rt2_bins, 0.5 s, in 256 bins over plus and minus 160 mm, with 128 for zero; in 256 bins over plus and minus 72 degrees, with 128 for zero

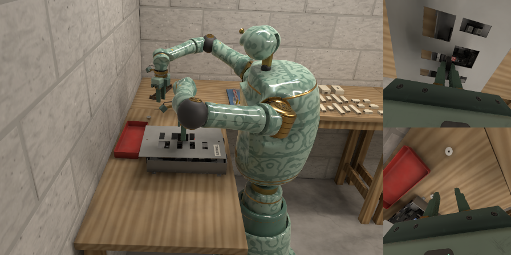R 513 -304 1014, 0 0 -100, -43 -90 0, 36. L 390 62 1005, 0 1 -100, 2 -100 -1, 10. Base. Camera 380 1212 1661, -2 -88 -47, -100 0 4

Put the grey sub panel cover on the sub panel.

0 128 128 128 128 128 128 171 114 79 111 128 127 127 255 128 128 128
